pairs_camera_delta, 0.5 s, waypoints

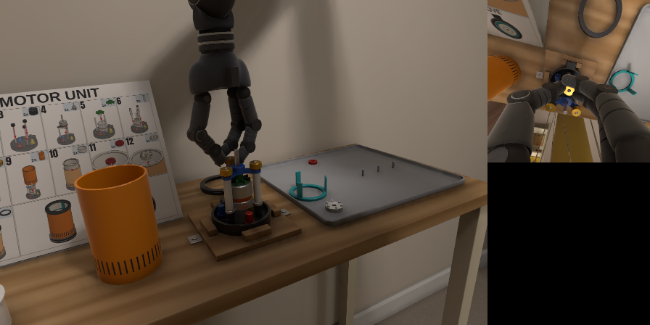R -31 -17 588, 8 94 32, 81 -25 53, 1, tips 0 -17 175, 15 -3 172, -15 17 178. Base. Camera 307, -7 -94 -32

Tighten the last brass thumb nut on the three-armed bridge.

position x=+6 y=+0 z=+1 rotation rx=+3.0 ry=+38.1 rz=+13.4 grip=-1 thumb thumb_x=+0 thumb_y=+1 thumb_z=-1 index index_x=+0 index_y=+1 index_z=+1 middle middle_x=+0 middle_y=-2 middle_z=+0
